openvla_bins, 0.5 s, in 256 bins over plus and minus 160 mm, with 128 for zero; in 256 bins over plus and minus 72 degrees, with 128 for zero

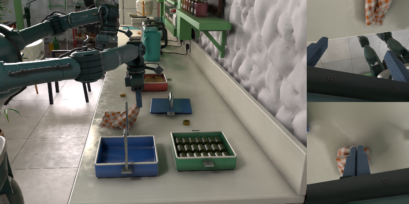R -53 7 1267, 6 92 38, 6 38 -92, 1. L -187 -148 1352, -5 98 19, -24 17 -95, 110. Base. Camera 534, 0 -94 -34

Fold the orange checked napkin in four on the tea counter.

176 162 141 135 131 120 0 126 137 106 120 144 136 255 128 128 128
